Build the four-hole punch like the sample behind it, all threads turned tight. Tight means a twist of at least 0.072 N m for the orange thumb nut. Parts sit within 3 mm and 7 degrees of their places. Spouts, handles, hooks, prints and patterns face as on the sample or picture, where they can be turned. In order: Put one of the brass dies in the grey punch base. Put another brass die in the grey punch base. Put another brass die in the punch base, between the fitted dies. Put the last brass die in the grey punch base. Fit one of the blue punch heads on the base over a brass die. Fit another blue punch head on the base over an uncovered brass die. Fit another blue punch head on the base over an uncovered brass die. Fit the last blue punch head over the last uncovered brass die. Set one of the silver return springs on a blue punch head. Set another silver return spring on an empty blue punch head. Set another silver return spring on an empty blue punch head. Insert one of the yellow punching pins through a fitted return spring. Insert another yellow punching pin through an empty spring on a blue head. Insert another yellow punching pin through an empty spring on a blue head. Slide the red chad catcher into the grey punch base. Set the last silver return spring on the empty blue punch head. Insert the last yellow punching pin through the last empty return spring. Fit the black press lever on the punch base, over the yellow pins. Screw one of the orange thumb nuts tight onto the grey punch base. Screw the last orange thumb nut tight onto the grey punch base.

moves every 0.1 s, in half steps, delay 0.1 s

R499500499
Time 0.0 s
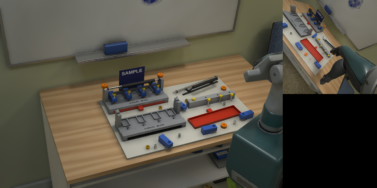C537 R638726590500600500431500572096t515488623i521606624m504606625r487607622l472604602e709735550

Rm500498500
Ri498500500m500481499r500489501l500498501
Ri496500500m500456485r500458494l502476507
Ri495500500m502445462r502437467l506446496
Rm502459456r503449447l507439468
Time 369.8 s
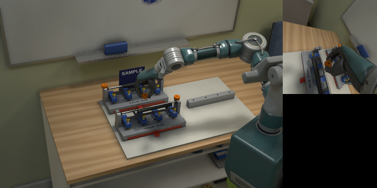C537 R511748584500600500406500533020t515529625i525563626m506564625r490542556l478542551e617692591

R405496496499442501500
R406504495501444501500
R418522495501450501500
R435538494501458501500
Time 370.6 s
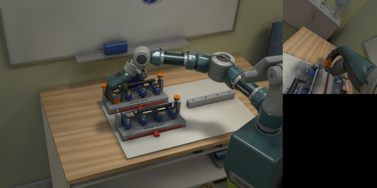C537 R483755583500600500403499477020t515529625i525563626m506564625r490542556l478542551e588710583

R500502497
hold
hold
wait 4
R503510497
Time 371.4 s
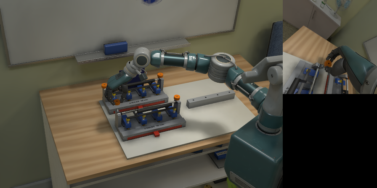C537 R483756583500600500403500476020t515529625i525563626m506564625r490542556l478542551e588711583

R504520498497500500500t503512497i498492497
R506528497
R503528497497500500500e500512500
R501526496
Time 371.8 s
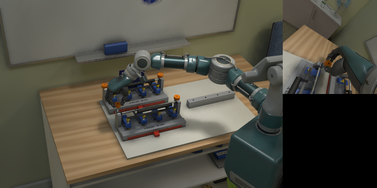C537 R484761583499600499403499476020t516529625i524563625m506564625r490542556l478542551e589713583

R501520496
R501518496
R501514499
R500508497
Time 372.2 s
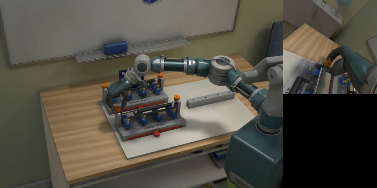C537 R484765583499600498403499476020t517529625i524563625m506563625r490542556l478542551e589715584

Rt500512497
R501500496
hold
hold
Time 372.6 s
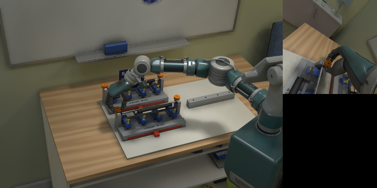C537 R484766583500600498403499476020t516529625i524563625m506564625r490542556l478542551e589716584

hold
hold
R503498497
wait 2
R503498497500530500500
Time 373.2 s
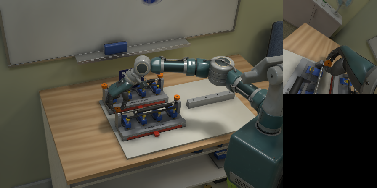C537 R484766583500600498403499476020t516529625i524564625m506564625r490542556l478542551e589715584

R503498497500558500500
R500498497501570501500
R500498497501572501500e492442488
R500498497500572500500
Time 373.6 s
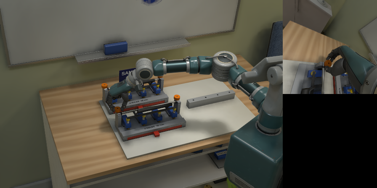C537 R484766583499600498400499509020t515529625i524564625m506564625r490542556l478542551e591709585

R500498497500568500500
R500496497501544501500
hold
hold
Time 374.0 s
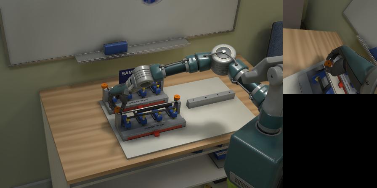C537 R484766583498600499414499551020t515529625i524564625m506564625r490542556l478542551e588700581

hold
R499498499t500506499i499496499m500497499
Rt499500500i500500501m500500501
R497498500500500497500t500499500i500501500m500501500
Rt500499500i500502500m500502500
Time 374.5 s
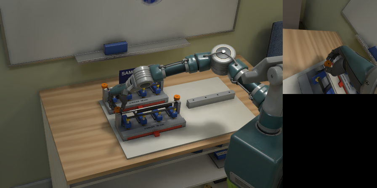C537 R484766583498600499415498552021t515528625i524564626m506564625r490542556l478542551e587700581

R496500502t500499499i500503499m500503499
R490500502501500499500t500499500i500504500m500504500
R476500494t500494499i500507500m500507500r500499502l500499503
R463500487r500498506
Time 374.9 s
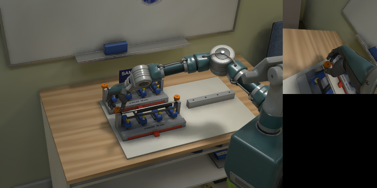C537 R483766584500600499415500552029t515523625i524567625m506567625r490542556l478542551e586701580

R459502497l501498506
R464500513t500504499r500499503e468516476
R481500529t499506499r500500502l500500503
R499500537t497505499r500500502l500500502
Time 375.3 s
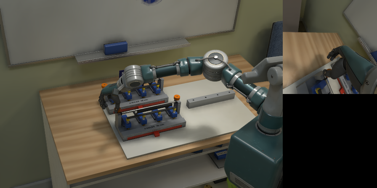C537 R475766584500600499415500552041t517517624i524573626m507573625r490540562l479539556e579704575

R520500535t495505499l500500502
R535500524t494500500r500500502
R541500503t495497501r500500502
R538500483t497495501r500500502
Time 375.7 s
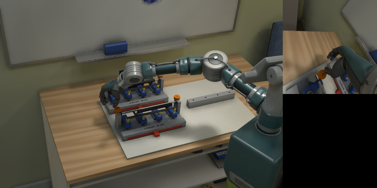C537 R477766591500600500415500552032t515526623i524573626m507573625r490540564l478539559e581705577

R521500465l501500501
R507500460t501496501e498486496
R499500472t502498501
Rt504500501
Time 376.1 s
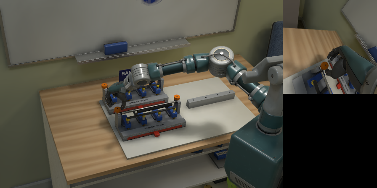C537 R483766586500600500415500552038t511520624i524573626m507573625r490540566l479539560e585701579

R500500497t504501500
Rt504502500
Rt503503500
Rt503503500
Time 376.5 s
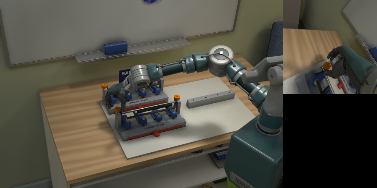C537 R482766584500600500415500552040t514518625i524573626m507573625r490540566l479539560e585701579

Rt502504500
hold
Rt501505499
hold
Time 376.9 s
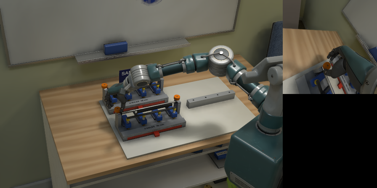C537 R482766584500600500415500552039t516519625i524573626m507573625r490540566l479539560e585701579

R491500492t501505499
R477500484t501505499
R466500487t501506499
R461500504t500507499
